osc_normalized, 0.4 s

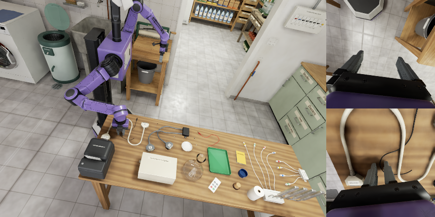R 218 -565 859, 0 0 -100, 99 12 0, 22. L 391 274 965, 0 0 -100, 0 100 0, 94. Base. Camera 401 -1176 1790, 6 69 -72, 98 8 16

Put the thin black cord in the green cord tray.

[-0.001, 0.000, -0.004, 0.000, 0.000, 0.000, 0.54, 0.000, 0.000, 0.000, 0.000, 0.000, 0.000, -1.00, 0.000, 0.000, 0.000]
